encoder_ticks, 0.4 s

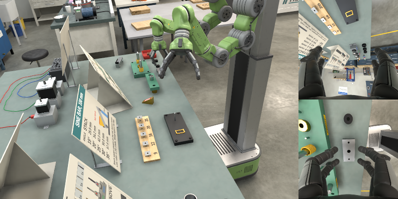R joints -5 -35 88 60 121 146 -48, 437 -171 79, 1 -1 -100, -99 10 -1, 50, tips 19 -33 146, 18 33 146, -18 33 146, -18 -33 146. L joints 14 9 51 86 86 151 54, 534 436 285, 30 57 -77, -88 47 0, 126, tips 18 74 147, 18 -74 147, -18 -74 147, -18 74 147. Torso joints 753. Base. Camera 851 1256 737, -18 -82 -54, -96 27 -8
1996,1645,3050,2727,3422,3709,1499,50,19,-33,146,18,33,146,-18,33,146,-18,-33,146,2210,2154,2633,3029,3029,3764,2661,126,18,74,147,18,-74,147,-18,-74,147,-18,74,147,753,0,0,2048

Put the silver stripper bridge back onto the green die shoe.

1992,1647,3013,2748,3443,3686,1522,55,19,-36,146,18,36,147,-18,35,146,-18,-36,146,2210,2153,2633,3030,3030,3764,2661,126,18,74,147,18,-74,147,-18,-74,147,-18,74,147,753,0,0,2048
